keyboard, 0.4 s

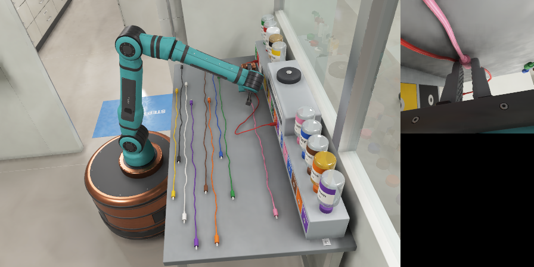R 128 1011 1400, -2 68 73, -100 0 -3, 13. Camera 1031, -8 68 73, 99 11 0

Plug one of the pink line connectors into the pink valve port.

> a1 r52 s5 e9 x13
